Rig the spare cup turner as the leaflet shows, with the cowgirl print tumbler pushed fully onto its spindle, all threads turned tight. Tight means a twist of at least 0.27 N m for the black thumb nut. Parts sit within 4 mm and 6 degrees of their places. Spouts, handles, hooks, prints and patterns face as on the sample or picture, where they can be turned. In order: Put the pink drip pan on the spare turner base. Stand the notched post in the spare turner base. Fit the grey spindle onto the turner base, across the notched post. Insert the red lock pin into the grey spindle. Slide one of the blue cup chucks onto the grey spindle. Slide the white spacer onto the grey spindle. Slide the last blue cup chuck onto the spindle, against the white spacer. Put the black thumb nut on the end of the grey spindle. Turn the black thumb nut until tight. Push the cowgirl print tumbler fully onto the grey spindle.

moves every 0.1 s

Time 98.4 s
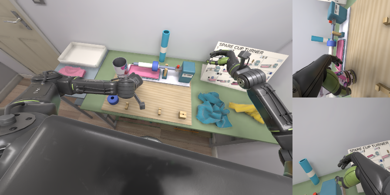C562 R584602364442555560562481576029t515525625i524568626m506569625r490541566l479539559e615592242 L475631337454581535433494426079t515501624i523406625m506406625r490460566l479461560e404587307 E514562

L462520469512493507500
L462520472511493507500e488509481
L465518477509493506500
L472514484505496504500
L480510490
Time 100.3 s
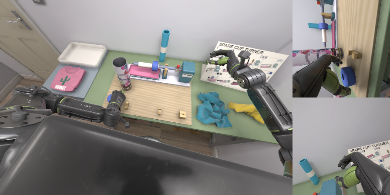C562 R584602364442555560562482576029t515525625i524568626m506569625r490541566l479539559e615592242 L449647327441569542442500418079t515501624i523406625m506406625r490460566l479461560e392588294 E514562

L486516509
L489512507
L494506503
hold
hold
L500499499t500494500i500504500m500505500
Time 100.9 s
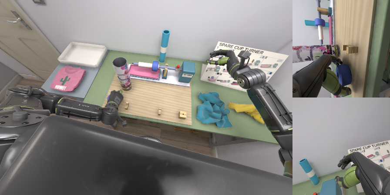C562 R584602364442555560562481576029t515525625i524568626m506569625r490541566l479539559e615592242 L445652329441569542442501419079t515501624i523406625m506406625r490460566l479461560e390586293 E514562

hold
Li500504500m500505500
Lt500495500i500504500m500505500
Lt500495500i500504500m500505500
Lt500495500i500505500m500505500
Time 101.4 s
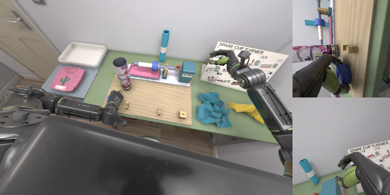C562 R584602364442555560562481576029t515525625i524568626m506569625r490541566l479539559e615592242 L445652329441569542442501419064t515493624i523413625m506414625r490460566l479461560e390586293 E514562

Lt500501500i500505500m500505500
Lt500495500i500502500m500502500
Lt500483499i500506500m500506499r500500498l500499498
Lt501472497i500509500m500509498r500500497l501500497
L500498499t501471497i499511500m500511498
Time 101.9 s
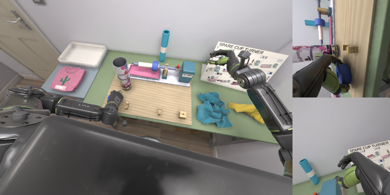C562 R584602364442555560562481576029t515525625i524568626m506569625r490541566l479539559e615592242 L445652329441569542442501419061t515491624i524414626m506415625r490460564l479461557e390586293 E514562

L500491499500499499500t502472496i499514499m500514498r500500497l501499497
L498483500499497499500i499515499r500500497l501500497
L493477504495493497500
L488474509492489494500m500514497r500500497l500500498
L486475512491487492500
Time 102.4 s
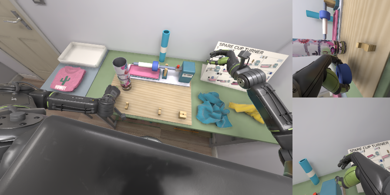C562 R584602364442555560562481576029t515525625i524568626m506569625r490541566l479539559e615592242 L442643331442576529452497412060t516490625i524414626m506415625r491460560l479460554e386581293 E514562

L486477515492487491500r500499497l500500498
L487480517492486491500e490476502
L487482519493486491500l500499498
L489484521493487490500r499499498
L491485521493487489500
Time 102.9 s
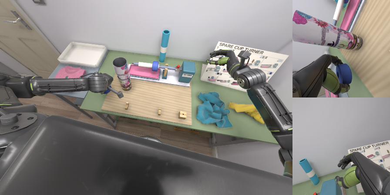C562 R584602364442555560562481576029t515525625i524568626m506569625r490541566l479539559e616592242 L436634341453588503474490404060t516491625i524414626m507416625r490459557l479459551e381569293 E514562

L493486522494487488500
L494488523495488488500r500498499l500499499
L496489525496489487500
L499490525496489486500
L502492525496490485500
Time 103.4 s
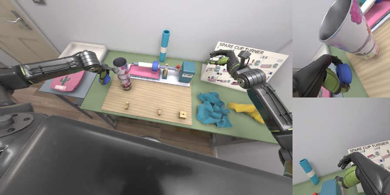C562 R584602364442555560562481576029t515525625i524568626m506569625r490541566l479539559e616592242 L435629354477596486493484402060t516491625i524414626m507416625r490457556l478458550e381565293 E514562

L504493526497492484500
L506495526497493484500
L508496526497494483500
L510497526498495483500
L512498525498495483500
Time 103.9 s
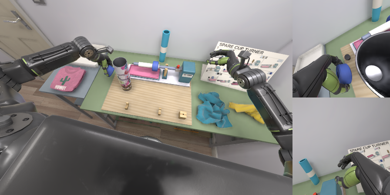C562 R584602364442555560562481576029t515525625i524568626m506569625r490541566l479539559e616592242 L440627368510597479498479402060t516490625i524414626m507416625r490457556l478458550e383566296 E514562

L515501524498497482500
L517502524498498482500e512508512
L518503524497498482500
L520503524497499482500
L522506522497500482500
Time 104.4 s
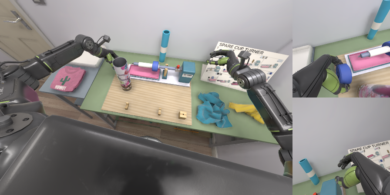C562 R584602364442555560562481576029t515525625i524568626m506569625r490541566l479539559e616592242 L451630381542587474493474404060t516490625i524414626m507416625r490457556l478458550e390572303 E514562

L524506521497500482500
L525507519497501483500
L525508517497501484500
L522508512497501488500
L516506507498501492500
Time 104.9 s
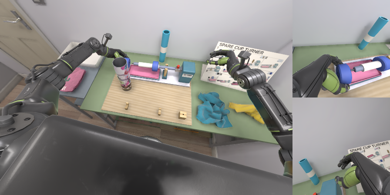C562 R584602363442555560562482576029t515525625i524568626m506569625r490541566l479539559e615592242 L464634390563570467483471406060t516490625i524414626m506416625r490457556l478458550e405582310 E514562

L509502503499500496500
hold
hold
hold
hold
hold
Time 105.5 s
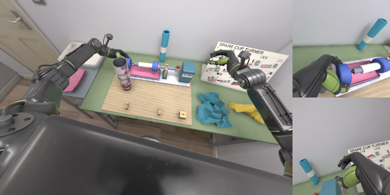C562 R584602363442555560562481576029t515525625i524568626m506569625r490541566l479539559e616592242 L466634390565569467483471406060t516490625i524414626m506416625r490457556l478458550e407583311 E514562

L504498498500500499500
L507498497
L509498497500500498500
L508498497
L507498497
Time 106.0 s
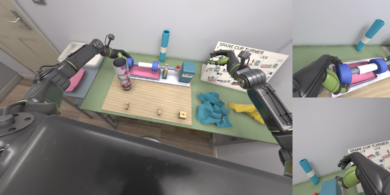C562 R584602363442555560562481576029t515525625i524568626m506569625r490541566l479539559e615592242 L470634390566567467482471406060t515490625i524414626m506416625r490457556l478458550e408584311 E514562

L505498497
L505498498
L506498498
L507498498
L506498497
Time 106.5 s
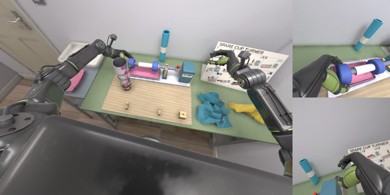C562 R584602363442555560562481576029t515525625i524568626m506569625r490541566l479539559e615592242 L473634389566567467482471406060t515490625i524414626m506416625r490457556l478458550e408584311 E514562

L504498498
hold
hold
Lt503473496i498514499
L501499499
L506499498
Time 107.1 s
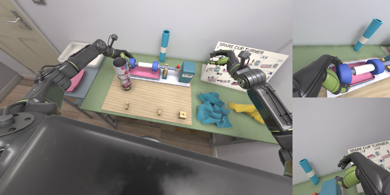C562 R584602363442555560562481576029t515525625i524568626m506569625r490541566l479539559e616592242 L474634389566567467482471406060t516491625i523414626m506416625r490457556l478458550e409584311 E514562

L511498497500499500500
L512498496
L510498497
L509498497
L508498498e503498503
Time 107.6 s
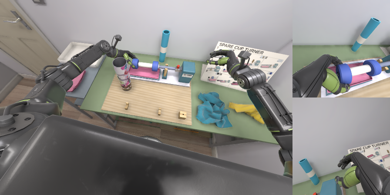C562 R584602363442555560562481576029t515525625i524568626m506569625r490541566l479539559e615592242 L479634388567567468483471406060t516491625i523414626m506416625r490457556l478458550e410585312 E514562

hold
L501498499
hold
hold
Lt501486499i500507500m500507499
Lt501500500i500500501m500501500
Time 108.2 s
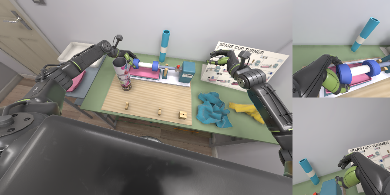C562 R584602363442555560562481576029t515525625i524568626m506569625r490541566l479539559e616592242 L480634388567567468483471406061t515491625i523414626m506415625r490457556l478458550e410584312 E514562

L500499499t500502500i500498500m500498500
L499499499t501504500i500496500m500496500
Lt500509500i500490499m500491500r500501502l500501501
L498496500t500509500i500492500m500491500r500503503l500501503
L491482503t499506500i500496500m500494500r500502506l501502506
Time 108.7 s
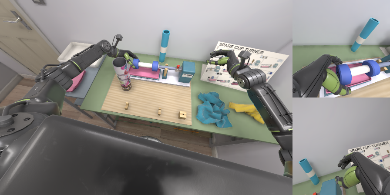C562 R584602363442555560562481576029t515525625i524568626m506569625r490541566l479539559e615592242 L480633388567567467483471406081t515501625i523404626m506406625r490459558l478459552e410584312 E514562

L483469507t500501500m500499500r500501504l501501504
L484471506r500500503
L491481503r500500502l500500502
L496491501r500500502
Lr500500502
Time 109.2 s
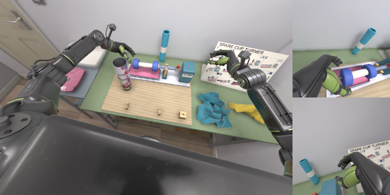C562 R584602363442555560562481576029t515525625i524568626m506569625r490541566l479539559e616592242 L474622391567567468483471406080t515501625i523405626m506406625r490460563l478460557e407579313 E514562

Lr500500502l500500502
Lr500500502
L499499498501499500500t500495500i500505500m500506500r500500502l501501502
L496502496503497502500t500489500i500511500m500512500
L492506494506494504500i500511500m500512500
L484513492509491505500t500490500i500510500m500506500
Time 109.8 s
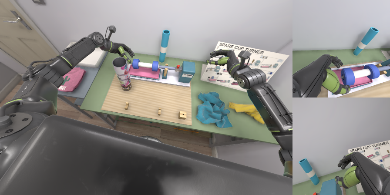C562 R584602363442555560562482576029t515525625i524568626m506569625r490541566l479539559e615592242 L473623390566569472487474404066t515494625i523413626m506414625r490460566l479461559e403579310 E514562

L476520490510489506500t500498500i500504500m500505500
L469524491511488506500t500498500i500504500
L465524492511487505500t500498500
L462520494509487504500e480497480
L463516497508489503500t500499500m500502500
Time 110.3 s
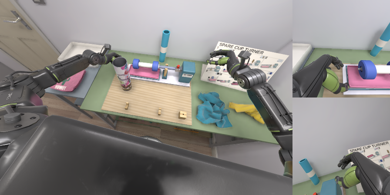C562 R584602364442555560562481576029t515525625i524568626m506569625r490541566l479539559e616592242 L455636388561579503512494401052t515488625i523421626m506421625r490460566l479461560e390579299 E514562

L472511499506491502500t500492499i500505499m500505499r500500499l500499499
L482507500504493501500t500497500i500502500m500502500r499500500l500499500
L491503500t500499500i500499500m500499500
Lr500500501l500500501
hold
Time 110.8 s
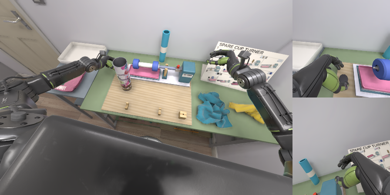C562 R584602364442555560562481576029t515525625i524568626m506569625r490541566l479539559e616592242 L446640388559579514522501402048t515485625i523421626m506422625r490460566l479461560e387580294 E514562

L501499499
L501500499
L501505499
L502511499
L503517499
L502520499
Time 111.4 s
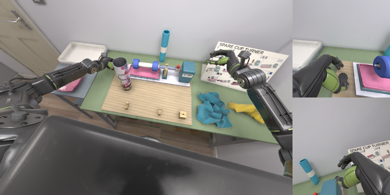C562 R584602364442555560562481576029t515525625i524568626m506569625r490541566l479539559e616592242 L447645388559580514522501402049t515485625i523421626m506421625r490460566l479461560e389582295 E514562

L502518499
L501514500
L501507499
hold
hold
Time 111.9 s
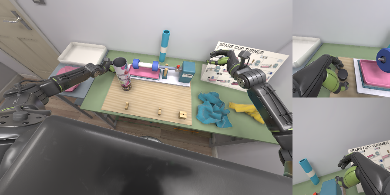C562 R584602364442555560562481576029t515525625i524568626m506569625r490541566l479539559e616592242 L448652388559579514522501402049t515485625i523421626m506421625r490460566l479461560e391585295 E514562

hold
Lt500494500i500505500m500505500
hold
Li500505500m500505500
Lt500495500i500505500m500505500
Lt500495500i500505500m500505500
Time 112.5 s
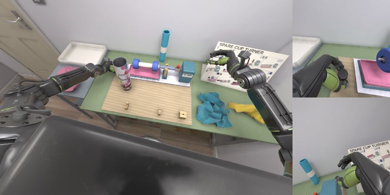C562 R584602364442555560562481576029t515525625i524568626m506569625r490541566l479539559e616592242 L448652388559580514522501402037t515479625i523427626m506427625r490460566l479461560e391585295 E514562

Li500505500m500505500
Lt499500500i500505500m501500500
Lt500497499i500501499m500501499
Lt501486497i500505499m500506498r500500498l500500499
Lt502475493i499509497m499511496r500500497l500500497
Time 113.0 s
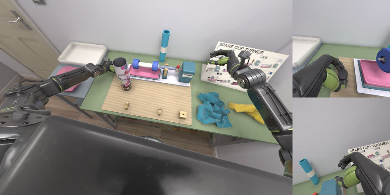C562 R584602364442555560562481576029t515525625i524568626m506569625r490541566l479539559e616592242 L448651388559580514522501402033t515478625i524430625m506429625r490460566l479461560e391585295 E514562

Lt502474492i499512497m499513496l501500497
Lr500500497
L500494499m500513496r500500497l501499498
L500486500500499500500i498512497l501500498
L502482500497496498500r500500497l500500498
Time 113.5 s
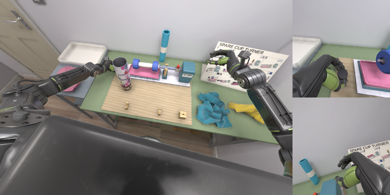C562 R584602364442555560562481576029t515525625i524568626m506569625r490541566l479539559e616592242 L447649389559580514523501403030t516475624i524431625m506430625r490460561l479460556e390585295 E514562

L506485499492492495500r500500497l500500498
L508489500489489494500
L509493501488488493500r500499497l500499498
L509495500488488493500
L508495500488488493500
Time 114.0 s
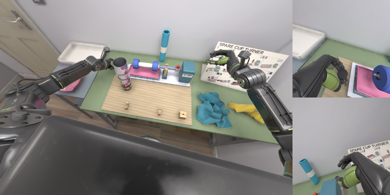C562 R584602364442555560562481576029t515525625i524568626m506569625r490541566l479539559e616592242 L451644389565575511540479411030t516475624i524431625m506430625r490459558l479459553e392585296 E514562

L508496500488488494500r499499499l500499498
L507497501488488494500e509500510
L507497500488489493500
L508497500488489493500r500498499
L507498500487489493500
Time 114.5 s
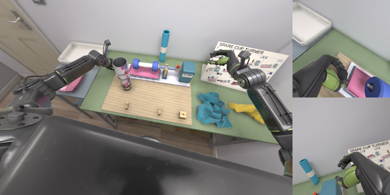C562 R584602364442555560562481576029t515525625i524568626m506569625r490541566l479539559e616592242 L456643389572569510553454429030t516475624i524431625m506430625r490458556l478458551e396586301 E514562

L506497500487489493500
L506497499487488494500
L506497499487489494500
L505497499487489493500
L505497500488489493500
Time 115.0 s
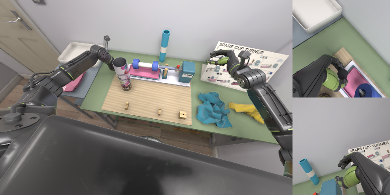C562 R584602364442555560562481576029t515525625i524568626m506569625r490541566l479539559e615592242 L459642390578561510559433455030t516475624i524431625m506430625r490457556l478458551e401587305 E514562

L505497500488489494500
L504496499487489494500
L504495499487489494500
L503496499487489494500
L503496498486489493500
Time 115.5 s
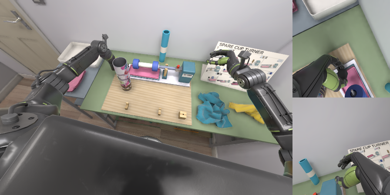C562 R584602363442555560562481576029t515525625i524568626m506569625r490541566l479539559e615592242 L461640390582555513557420482030t516475624i524431625m506430625r490457556l478458551e406587308 E514562

L502495499486489493500
L503495499487490494500
L503494499487490494500
L502494498487489494500
L502495498487489495500
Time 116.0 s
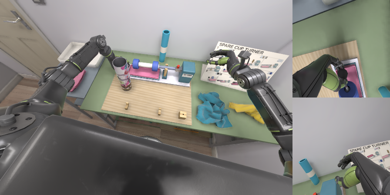C562 R584602363442555560562481576029t515525625i524568626m506569625r490541566l479539559e615592242 L463638390586548517545413518030t516475624i524431625m506430625r490457556l478458551e411586312 E514562

L501494498487489495500
L502493499486489494500
L501494498486489494500
L502494498487489494500
L502495498487489494500
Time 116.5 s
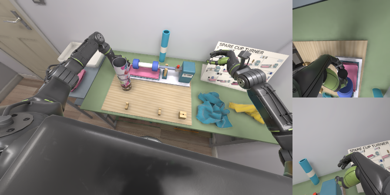C562 R584602363442555560562481576029t515525625i524568626m506569625r490541566l479539559e615592242 L464635389587544523531416545030t516475624i524431625m506430625r490457556l478458551e416585315 E514562

L502495498486490495500
L503496499487490495500
L505497500489491495500
L504499499492493497500
hold
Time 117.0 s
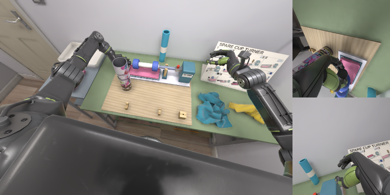C562 R584602363442555560562482576029t515525625i524568626m506569625r490541566l479539559e615592242 L466634390586542529512428569030t516475624i524431625m506430625r490457556l478458551e421583318 E514562

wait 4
L499498498
hold
hold
hold
L501498499
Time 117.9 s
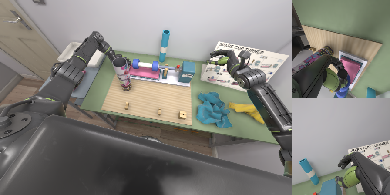C562 R584602363442555560562481576029t515525625i524568626m506569625r490541566l479539559e615592242 L466634389586542529512429569030t516475624i524431625m506430625r490457556l478458551e421584318 E514562

L503498499500499500500
L504499499
L504499498
L504498498
L504498498
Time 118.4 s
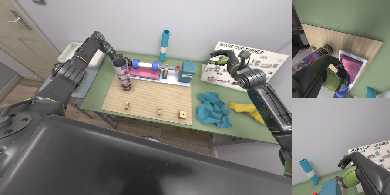C562 R584602363442555560562481576029t515525625i524568626m506569625r490541566l479539559e615592242 L467634389585543530511429569030t516475624i524431625m506430625r490457556l478458551e421584317 E514562

L504499498
L504499498
hold
hold
hold
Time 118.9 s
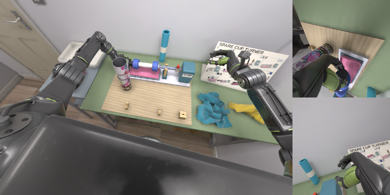C562 R584602363442555560562481576029t515525625i524568626m506569625r490541566l479539559e615592242 L469634389585542530511429569030t516475624i524431625m506430625r490457556l478458551e421584317 E514562

L503499498501499501500
L505499498502499502500
L503499498508500501500e488505492
L501500497515500498500t502475492i498513496m500513495
L501501497521500496500t502474492i498514496m500514495
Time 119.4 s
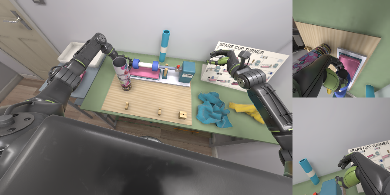C562 R584602363442555560562482576029t515525625i524568626m506569625r490541566l479539559e615592242 L470634389585541534512423563030t516475624i524431625m506430625r490457556l478458551e415587313 E514562

L501501497524500496500t501473491i498515496m500514495
L501501497526500496500t501472491
L501501497526500495500
L501501498526500495500
L501501498526500495500
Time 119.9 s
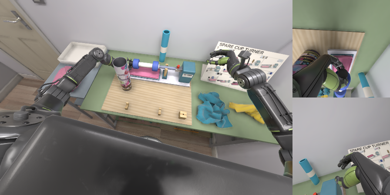C562 R584602363442555560562481576029t515525625i524568626m506569625r490541566l479539559e616592242 L470634389587512548504402518029t517475624i523431625m506431625r490457556l478458551e404596298 E514562

L502501498526500495500e495516477
L502501499525500495500
L502501499523500496500
L502500499518499497500t499472491
L501500500510499498500
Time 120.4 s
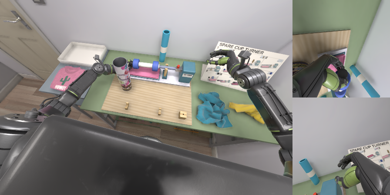C562 R584602364442555560562481576029t515525625i524568626m506569625r490541566l479539559e616592242 L470634389587485547496403477029t517475624i523431625m506431625r490457556l478458551e404605287 E514562

hold
hold
hold
Lt500486497i499507499m500507498
L500498498t501500500i500501500m500501500
Lt500502500i500498500m500498500
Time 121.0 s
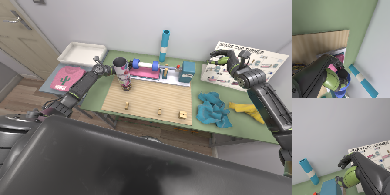C562 R584602364442555560562481576029t515525625i524568626m506569625r490541566l479539559e616592242 L470634389587483547495404474032t517477625i524430626m506429625r490457556l478458551e405606286 E514562

Lt500504500i500496500m500496500
L500498499t499510500i500491500m500491500r500501502l500501501
L498498498i500490500m500490500r500503503l501502505
L488497494t499506500i500494500m500490500r500501505l500501504
L481495490t499501500i500499500m500493500r500501503l501502504
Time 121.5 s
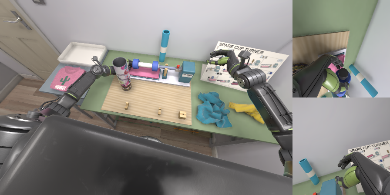C562 R584602364442555560562482576029t515525625i524568626m506569625r490541566l479539559e615592242 L467633387587483547495404474052t516486625i524420625m506418625r490459560l478460555e403606285 E514562

L485494492m500501500r500499504l500501505
Lm500504500r500501505
Lr500501505
hold
hold
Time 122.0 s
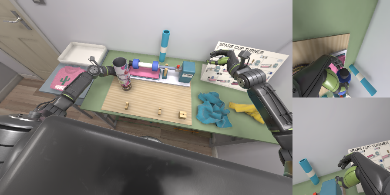C562 R584602364442555560562482576029t515525625i524568626m506569625r490541566l479539559e615592242 L465632386587483547495404474050t515486625i524421626m506421625r490460566l478461559e400605283 E514562

hold
Lr500501504
Lr499499506
Lr498499506
Lr498499506
Lr499498506
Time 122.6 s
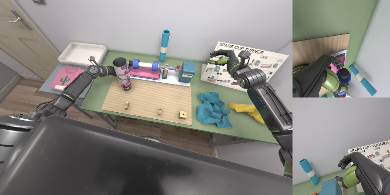C562 R584602364442555560562481576029t515525625i524568626m506569625r490541566l479539559e616592242 L465632386587483547495404474050t515486625i524421626m506421625r488460574l478461559e400605283 E514562

Lr500498506
Lr500497506
Lr500497506
Lr500497506
Lr500496506
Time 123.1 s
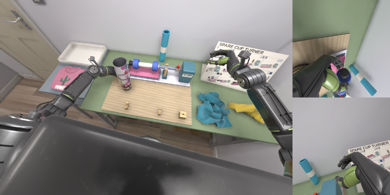C562 R584602364442555560562481576029t515525625i524568626m506569625r490541566l479539559e616592242 L465632386587483547495404474050t515486625i524421626m506421625r488455583l478461559e400605283 E514562

Lr500496506
Lr500495506
L499499499501500500500r500495506
L498498499505503502500r500495506
L498498499509506504500r500494506
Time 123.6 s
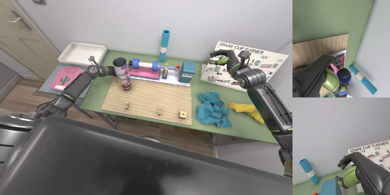C562 R584602364442555560562481576029t515525625i524568626m506569625r490541566l479539559e616592242 L464632386588483544497405469050t515486625i524421626m506421625r488448593l478461559e401605283 E514562

L498497500512508505500r500494506
L499497501514509506500r500493505
L499497501515509507500r500495505
L499497501515509507500r500497504
L499497501515509507500r500498503
